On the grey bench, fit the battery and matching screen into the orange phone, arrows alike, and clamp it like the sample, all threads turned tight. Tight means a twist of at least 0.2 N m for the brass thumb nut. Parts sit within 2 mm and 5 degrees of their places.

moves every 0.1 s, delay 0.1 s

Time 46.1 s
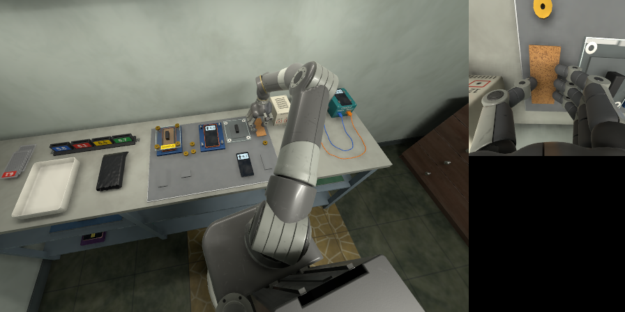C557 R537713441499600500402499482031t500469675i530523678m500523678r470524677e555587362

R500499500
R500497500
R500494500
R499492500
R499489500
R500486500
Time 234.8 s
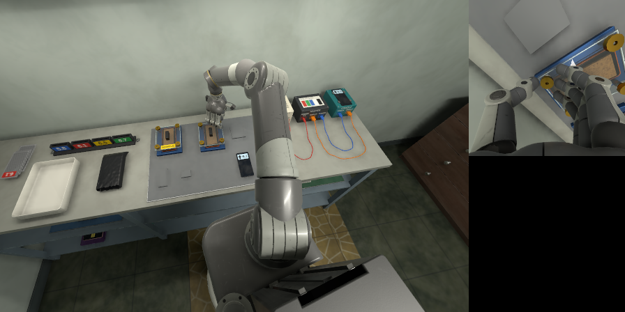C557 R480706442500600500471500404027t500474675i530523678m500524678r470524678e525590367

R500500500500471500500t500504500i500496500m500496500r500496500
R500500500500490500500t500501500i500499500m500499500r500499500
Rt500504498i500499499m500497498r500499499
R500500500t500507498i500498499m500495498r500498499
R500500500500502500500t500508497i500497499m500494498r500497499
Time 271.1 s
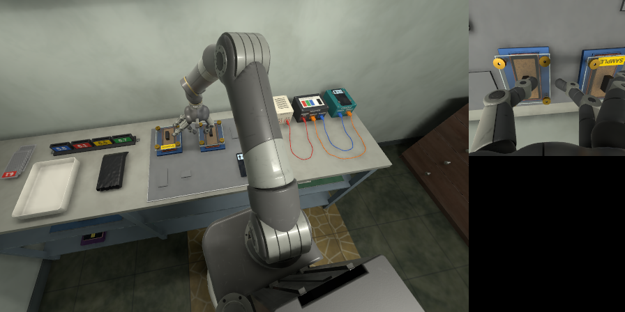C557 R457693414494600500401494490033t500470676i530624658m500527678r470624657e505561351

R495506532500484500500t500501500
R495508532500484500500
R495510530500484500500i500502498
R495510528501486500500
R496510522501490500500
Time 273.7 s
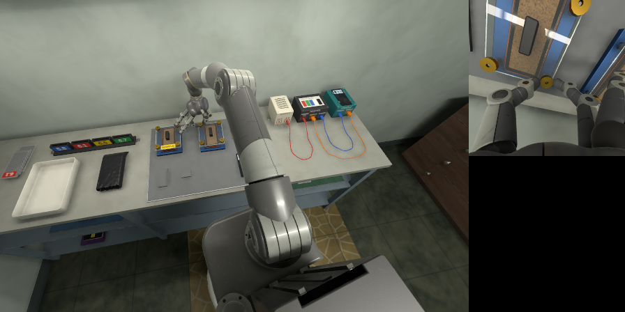C557 R453706438495600498411494456024t500475676i530622660m500522678r470625657e502591364

Rt500525489i500494505m500462481r500493506
Ri500492506r500492506
R500501500500502500500t500525489i500491506r500492506
R500501500500508500500i500493505r500492506
R500501500500515500500i500492505r500492505
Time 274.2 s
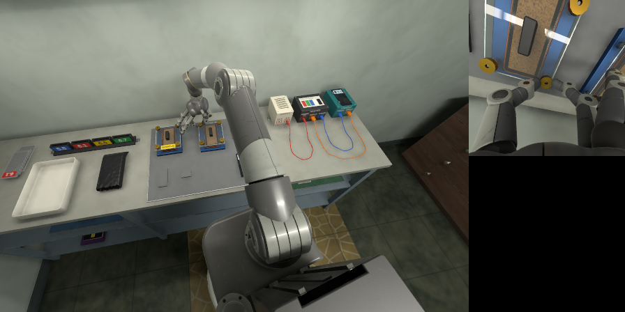C557 R453706438495600498409494458019t500477675i530611668m500519677r470614666e501591364

R500501500500519500500i500492505r500492505
R500501499500520500500r500492505
R500501500500520500500i500495503r500492505
R500501500500519500500
R500501499500519500500
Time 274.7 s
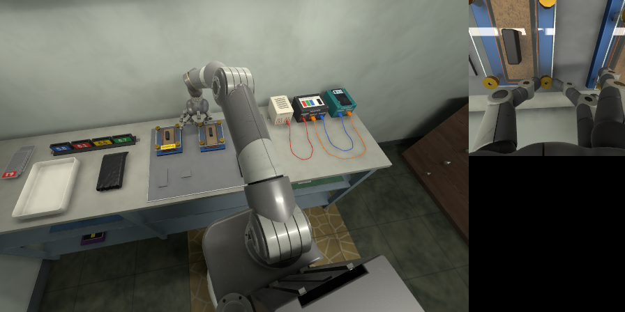C557 R453706438494600500400494495020t500477675i530602674m500519677r470601674e500588363

R500501499500520500500
R500501500500520500500
R500501499500520500500
R499502497500519500500i500499500m500468484
R499505497499519500500t500519492m500476489r500500499
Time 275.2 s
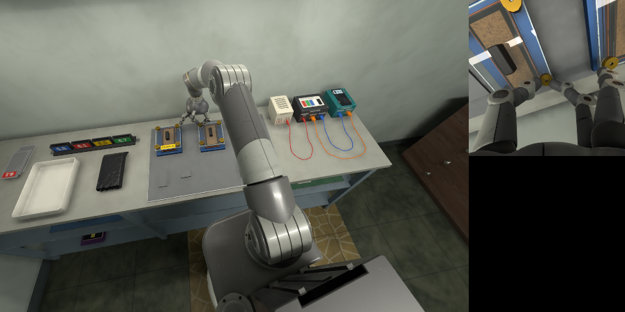C557 R453705438494600503404493528011t500481674i530601674m500515676r470600675e498586362

R500506498499519499500t500509497r500501499
R499506498499519500500
R500507498499520500500t500510496i500499500m500476488r500499500
R500507497500519500500
R499507497500511500500t500512495i500499500m500474486
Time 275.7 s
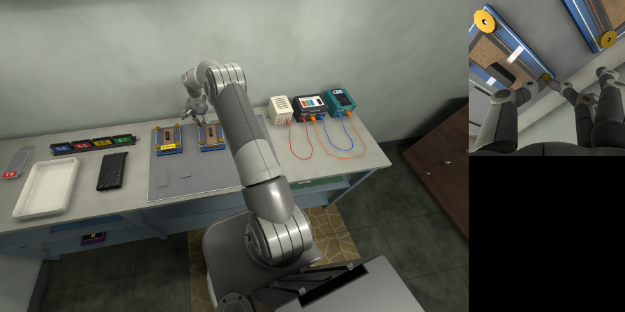C557 R453705438496600505422493563004t500485672i530599674m500513675r470598675e494584360

hold
R499507498499502501500t500513494i500498501m500472485r500499501
hold
R499506497t500514494i500498501m500472484r500498501
R499504497t500508497i500506497m500481490r500506497
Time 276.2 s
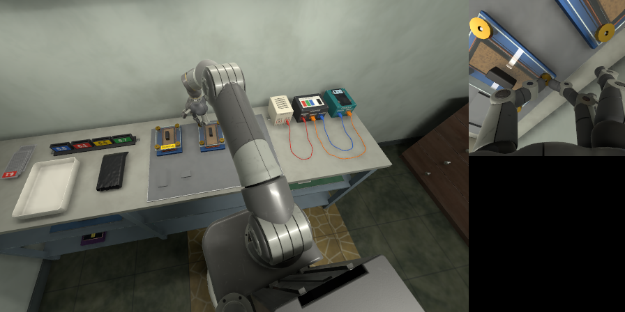C557 R453705438495600505424493565004t500486672i530597675m500513675r470597675e494584360

R499502497t500495502i500517490m500499499r500517490
R499501498t500487504i500522487m500512502
R499499498t500485504i500519487m500515502r500516489
R500493498t500483505i500513490m500514503r500514489
R501487499500502500500t500488503m500506502
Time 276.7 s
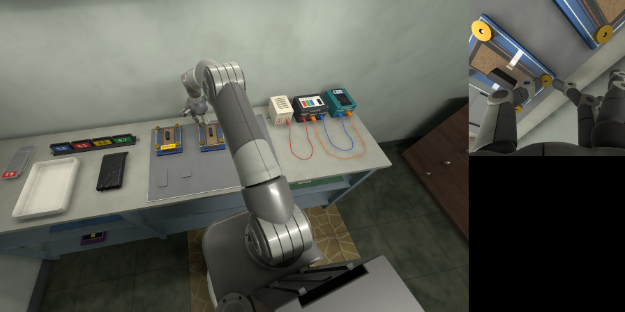C557 R453704437495600504425494565024t500476675i530619662m500523677r470616664e494583359

R502481499500506500500t500497501m500501501
R504480496500511500500
R507482494500515500500t500502499
R509485492500518500500
R512490489500518500500
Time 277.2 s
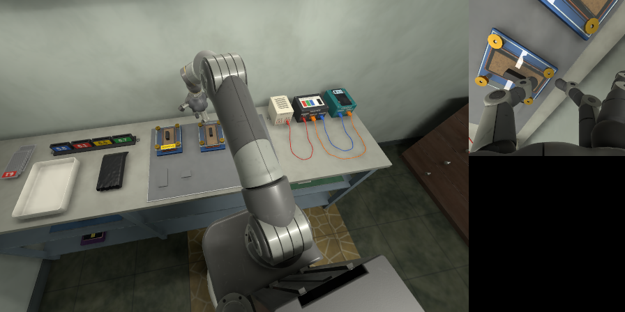C557 R456694436496600506439493579033t500470676i530624657m500527678r470624657e495575356

R514494488499518500500t500501500
R515497488499518500500
R515500487500518500500
R515502487500518500500
R515503487500518500500
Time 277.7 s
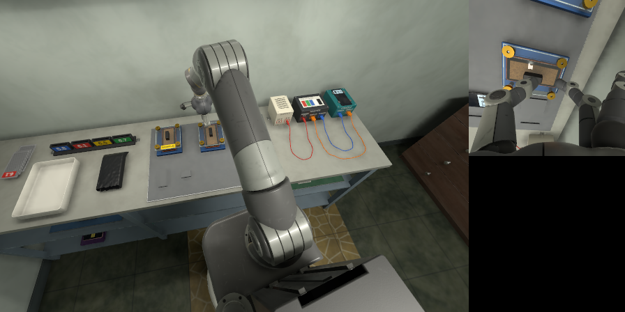C557 R464692429498600507470493595032t500471676i530624657m500526678r470624657e495566350

R515504488500518500500
R515504488499518499500
R514503487499518499500
R514504487500518500500
R515504487500518500500
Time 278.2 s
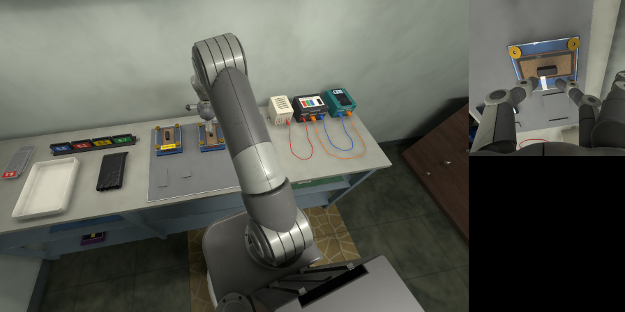C557 R473695421501600507509493599032t500471676i530624657m500526678r470624657e494560345

R515504487500518500500e501494495
R515504487500518500500
R515504488500518500500
R514505488500517500500
R514507488499517500500
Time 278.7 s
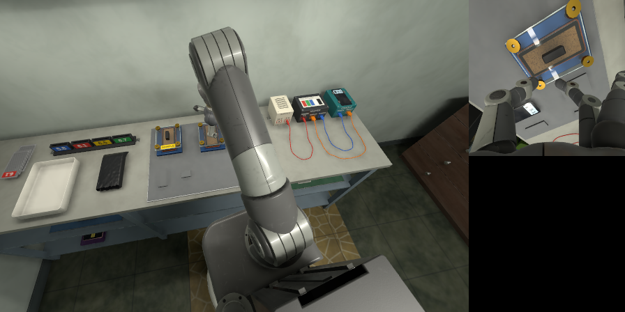C557 R480696415502600507540493591032t500471676i530624657m500526678r470624657e493557343

R512507490499516500500
R510507492500513500500
R506508495500509500500
R502507498500506500500
hold
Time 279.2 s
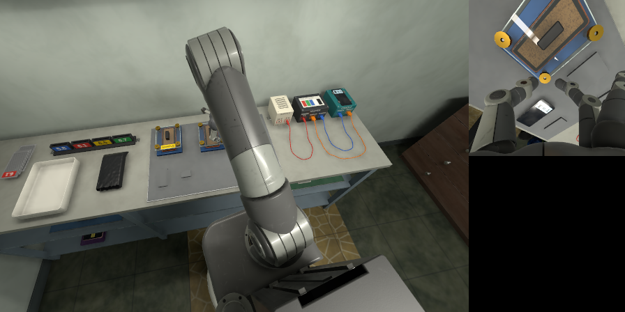C557 R485701410503600505561494579032t500471676i530624657m500526678r470624657e492557342

R500501500
hold
hold
R499503499
R499507499500500499500
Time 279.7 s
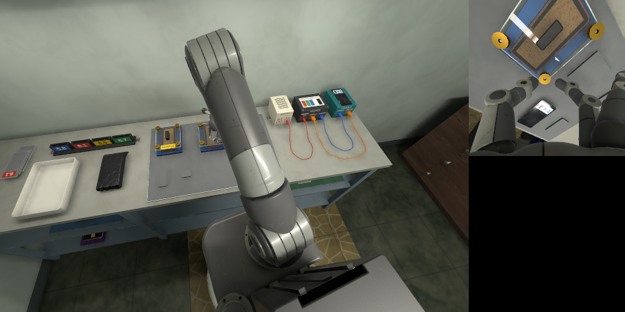C557 R485702410503600505562494578032t500471676i530624657m500526678r470624657e491558342

R499509499
R500509500t500501500m500499500
R500507500
R500505500
hold
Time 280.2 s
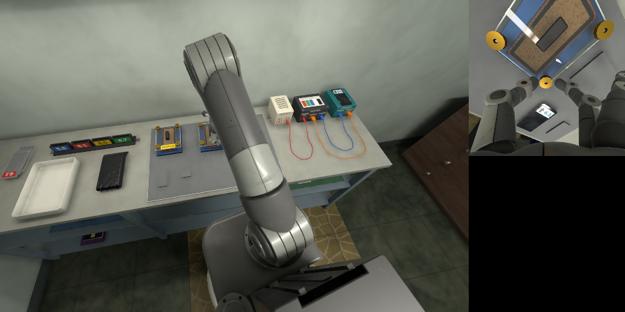C557 R485706410504600505562493578030t500472676i530624657m500526678r470624657e490560344

R500502500
Rt500504500m500495500
Rm500494499
Rt500504500
Rt500504500m500494500
Rt500504500m500499500
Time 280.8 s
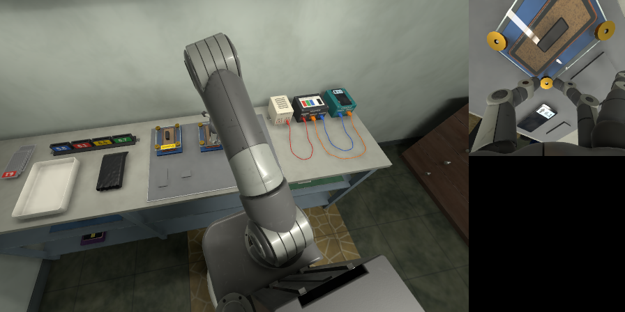C557 R485706410504600505562494578022t500476676i530624657m500521679r470624657e490560344

Rt500508497i500499501m500487495r500498502
Rt500517493i500495504m500473487r500493506
Rt500524489i500492507m500463480
Ri500493506m500464481r500492506
Ri500492506r500492506
R501501500500501500500t500523490i500491506m500464482r500492506
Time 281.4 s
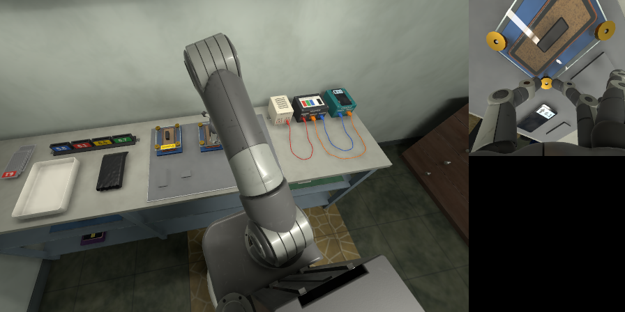C557 R485706410504600505562493578018t500478675i530616664m500519677r470615665e490560344

R501501501500508500500i500493505r500492505
R501501501500516500500i500492505r500492505
R501501500500519500500i500492505r500492505
R501501500500520500500r500492505
R501501500500520500500i500495503r500493504
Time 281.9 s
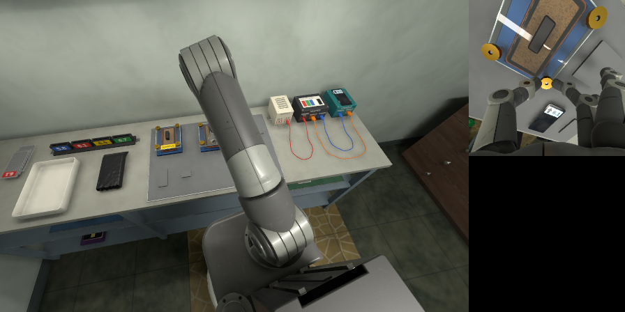C557 R485706410505600504578494562018t500478675i530605672m500519677r470604672e488561344

R501501500500520499500
R501501500500520499500
R501501500500520500500
R501501500500520500500
R501501500500520500500
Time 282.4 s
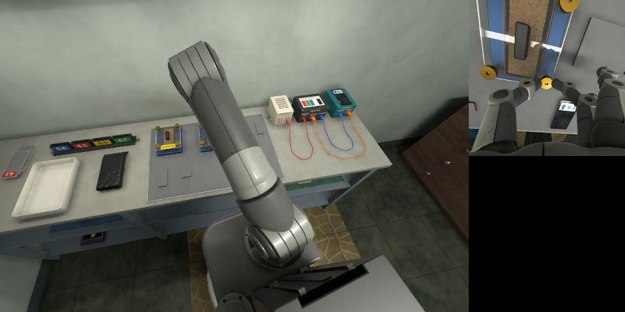C557 R485706410506600502595494530018t500478675i530601674m500519677r470599675e482564342

R501501500500520500500
R501501500500520500500
R501501500500520500500
R500501500500521500500
R500501500500521500500
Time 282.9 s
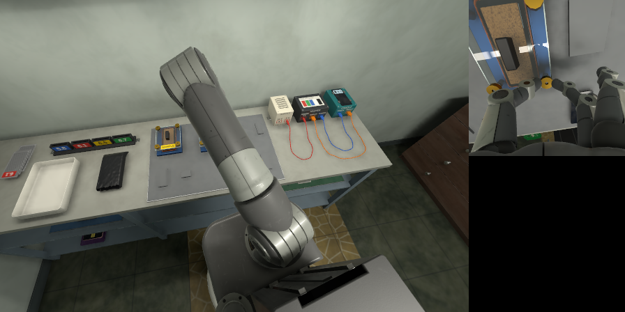C557 R485706410507600500600493494018t500478675i530601674m500519677r470599675e478566341

R500501500500519500500
R500503498500512500500
Rt500513495m500473486r500499500
Rt500513495m500471485
hold
R499506497i500500499m500470484r500499500
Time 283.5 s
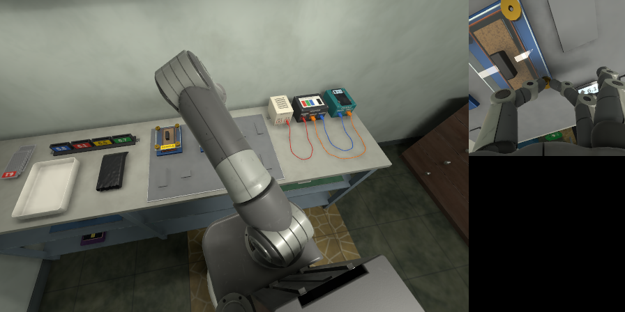C557 R485705411506600500596494473006t500486672i530601674m500515676r470597675e475567340

R499504497t500507498i500506496m500479490r500506497
R499502497t500495502i500517489m500497498r500517490
R499501497t500486504i500520486m500510502r500521486
R499499497499501500500t500484504i500516489m500513502r500519487
R499494498t500483504i500510492m500514502r500513490
R499486501m500506501r500508494
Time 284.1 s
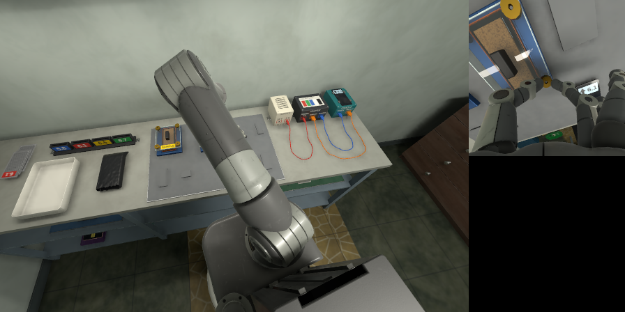C557 R485704410506600499596494473020t500478674i530619662m500521677r470617663e475567339

R499476509500498500500t500497500
R497471518500495500500t500501500m500499500
R495481532499492500500
R492496545499491500500t500502500
R492508550500491500500
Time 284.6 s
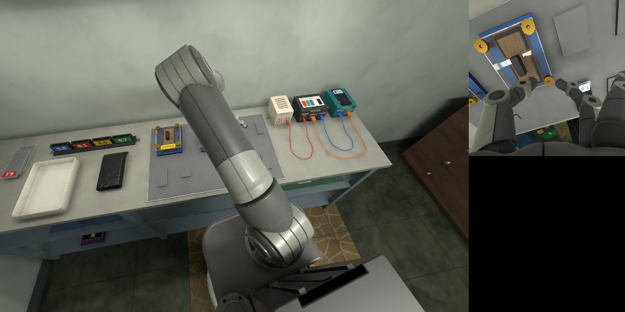C557 R484693418506600499598494480034t500470676i530625657m500527678r470625657e477565340

R492513548500491500500
R494514538501494500500
R496514527501497501500
R498511515501500501500
R499508505501503501500
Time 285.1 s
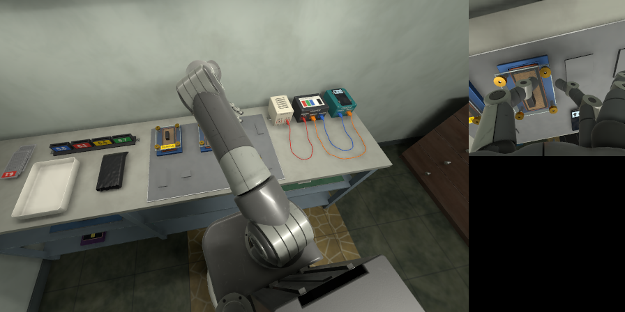C557 R480700441507600499599493492033t500471676i530625657m500527678r470625657e481586354

hold
R500501500501501500500
hold
hold
R501503500
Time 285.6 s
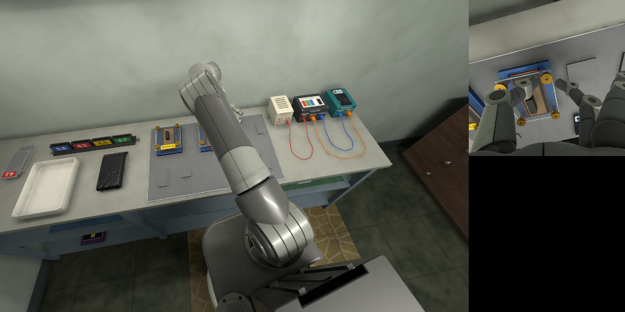C557 R480701442506600500599493489033t500471676i530625657m500527678r470625657e481587354

R501507499
R501509499
R501509500m500499500
R500508500t500503499i500499501m500495498r500498501
R500506500t500501500i500500499m500499500r500499500
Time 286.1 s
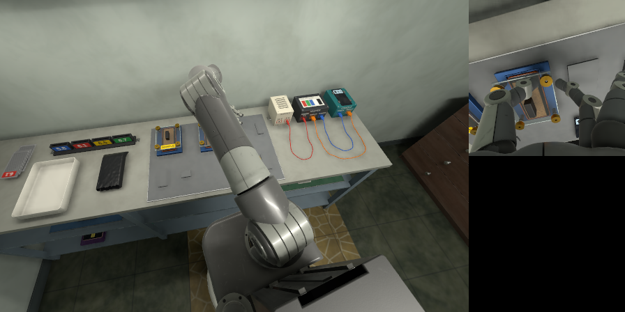C557 R480705442506600500599494489032t500471676i530624657m500526678r470625657e481589355

Rt500503499i500499500m500495499r500499501
Rt500500501i500502498m500502501r500502499
Rt500503501i500503497m500498501
Rt500503501m500497501
Rt500504500m500495500
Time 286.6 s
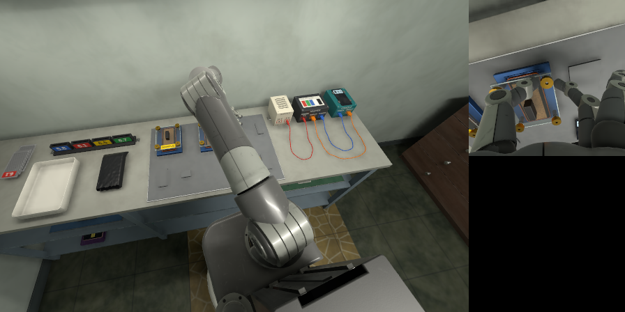C557 R480706442506600500599494489027t500473676i530621660m500524678r470625657e481589356

Rt500505500i500504496m500498500
Rt500505500m500500499
Rt500504499i500504496m500493498
Rt500512495i500501499m500478491r500497502
Rt500521490i500498502m500464483r500494505
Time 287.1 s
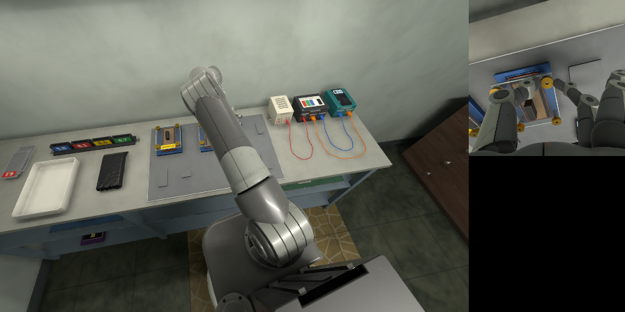C557 R480706442506600500599494489021t500477676i530620661m500522678r470624658e481589355

Rt500524489i500495504m500462480r500491507
Ri500494505m500463481r500493505
R500501500499502500500i500493505r500495504
R500501500499508500500i500494504r500498501
R501501500500515500500
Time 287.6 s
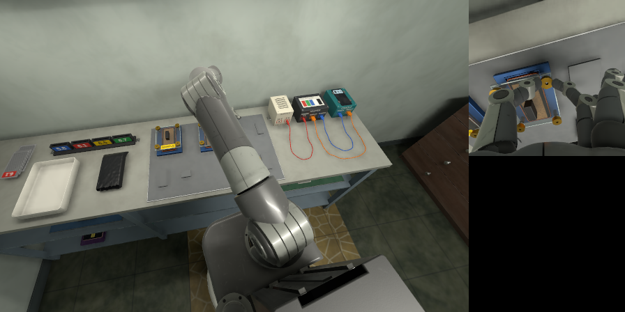C557 R480706442506600499598494484018t500478675i530608670m500519677r470607671e481590356

R500501500500519500500
R500501500500519500500
R500501500500519500500i500503498r500504497
R500501500500520500500
R500501500500520500500
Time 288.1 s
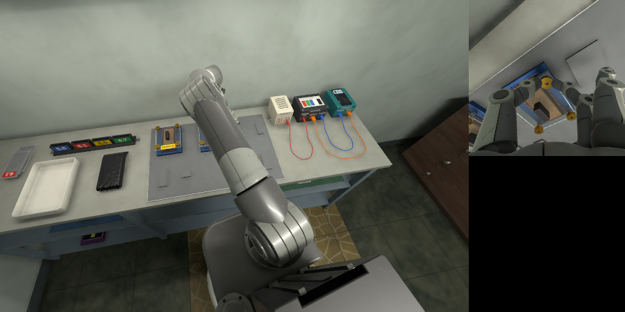C557 R480706442505600497588494453018t500478675i530604673m500519677r470602674e480592356

R500501500500519500500
R500502500500519500500
R500502500500520500500
R500504499500520500500t500521491m500468484
R499506499500520500500t500512495i500504497m500473486r500507496
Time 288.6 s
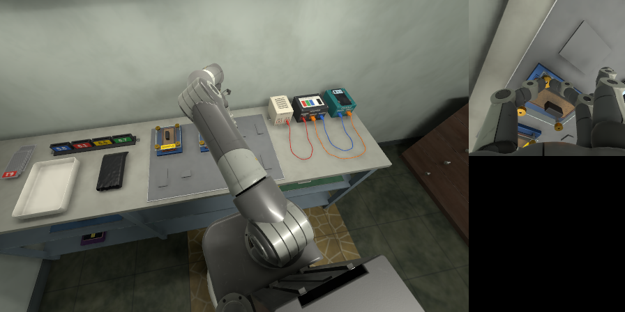C557 R480705442504600496566494425005t500486672i530604673m500515676r470602674e478594356

R499506499499520500500t500512495m500471485
R499507500499520500500
R499507500499520500500t500514494m500469484
R499507500499518500500
R499507500499512500500
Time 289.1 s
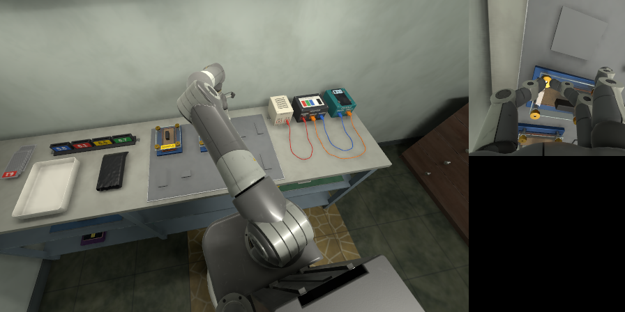C557 R480705442502600494532494406006t500486672i530603674m500515676r470607671e477596356

hold
R498507500500502500500
hold
hold
R498505500m500469483
R498502500t500508497m500478489r500505496
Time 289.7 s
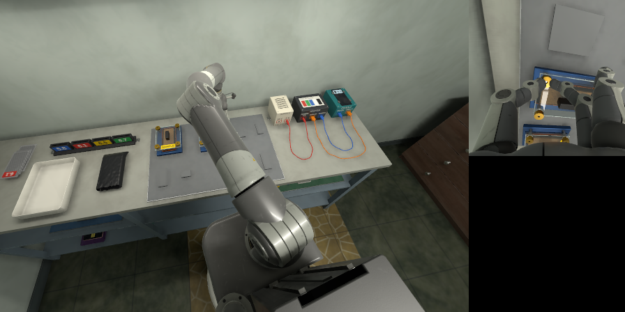C557 R480704442502600494529494404006t500486672i530603674m500515676r470607671e477596356

R498501500t500495502i500513491m500496498r500510493
R498499500t500489504i500521484m500507502r500517486
R499493500t500478504m500519502r500517487
R500486499t500469503i500513490m500529502
R501476494501500500500t500468501m500529501
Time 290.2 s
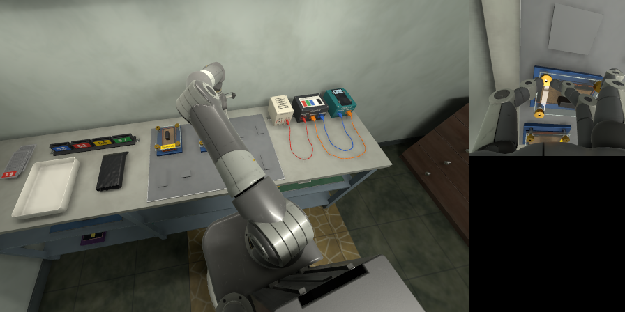C557 R480702441502600494528494404029t500473675i530617664m500526678r470621661e477594354

R502466487502500501500t500478500m500520500
R504463476502500501500i500504497
R506465466502500500500
R507471463502500500500t500498500
R507478464501500500500
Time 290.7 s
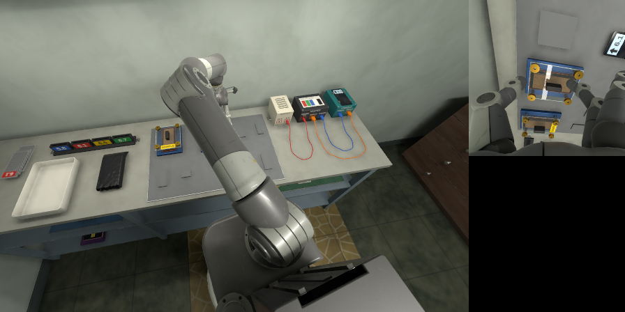C557 R482686432500600498528498404079t500448676i530624658m500550678r470625657e473576343

R505486473500500500500
R503492485
R502497493
hold
R500500500
